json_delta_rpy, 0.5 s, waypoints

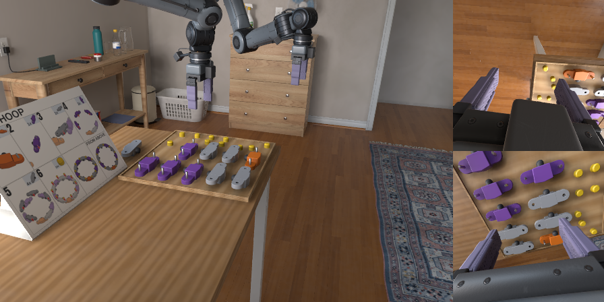R 227 -322 227, 0 0 -100, 0 100 0, 94. L 465 -5 262, 0 0 -100, 0 -100 0, 94. Base. Camera 766 -1356 561, -36 84 -40, 91 40 2

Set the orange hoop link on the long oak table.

{"right": {"position": {"x": -2.0, "y": 0.7, "z": -0.5}, "rotation": {"roll": 0.0, "pitch": 0.1, "yaw": 0.0}}, "left": {"position": {"x": -1.9, "y": 0.6, "z": -0.7}, "rotation": {"roll": 0.0, "pitch": 0.1, "yaw": 0.0}}, "base": {"forward": 20.5, "left": -8.9, "turn_left": -0.7}}
